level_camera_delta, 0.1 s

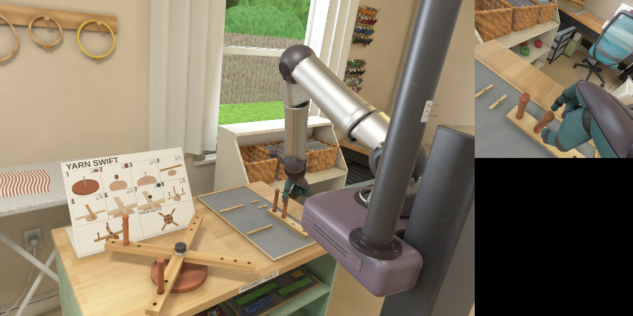R 252 579 1179, -19 97 17, 67 0 75, 20, tips 15 22 124, 15 71 125, 6 43 74, -10 40 66, -21 39 60. Camera 1479, 3 35 94, 100 -9 0

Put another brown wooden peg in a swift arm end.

R496513504500500500499t500499500i500499500m500500500r500500500l500500500
